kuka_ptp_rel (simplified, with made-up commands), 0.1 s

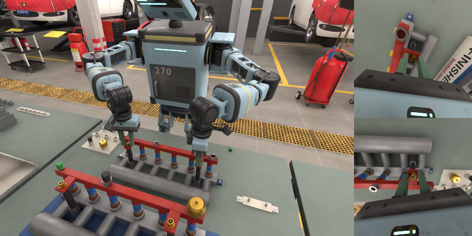R joints 98 10 -96 69 91 -83 -136, 530 -37 996, 0 0 -100, 25 -97 0, 25. L joints 91 40 -85 82 -97 89 138, 532 263 996, 1 0 -100, 99 10 1, 25. Torso joints 509. Base. Camera 1019 340 1486, -80 -27 -54, -32 95 0

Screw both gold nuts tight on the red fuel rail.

R: PTP_REL {A1 -0.08, A2 0.03, A3 0.09, A4 0.09, A5 -0.15, A6 -0.06, A7 -2.19}
R: GRIP(2.8)
L: PTP_REL {A1 -0.16, A2 0.14, A3 0.29, A4 0.14, A5 -0.04, A6 -0.02, A7 4.18}
L: GRIP(0.1)
